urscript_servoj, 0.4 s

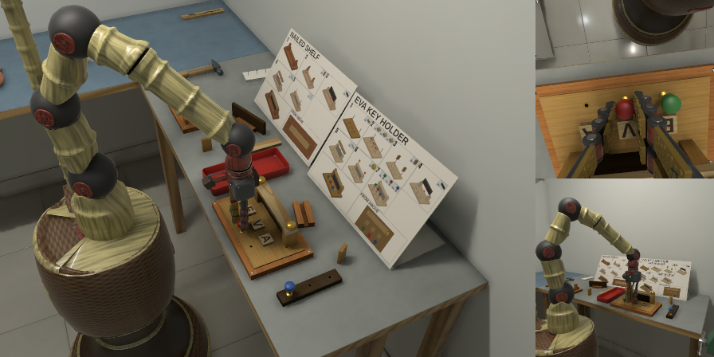R joints 36 -11 29 112 0 50 -32, 364 -239 67, 0 0 -100, 8 100 0, 22. Torso joints 101. Base. Camera 44 -1112 1073, 30 67 -68, 91 -42 0
servoj([0.6279, -0.1846, 0.4978, 1.9620, 0.0052, 0.8666, -0.5518])
rq_move(212)
set_torso([0.101])
set_base([0.000, 0.000, 0.0000])

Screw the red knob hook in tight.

servoj([0.6295, -0.1803, 0.4973, 1.9592, 0.0098, 0.8702, 0.4037])
rq_move(255)
set_base([0.000, 0.000, -0.0001])
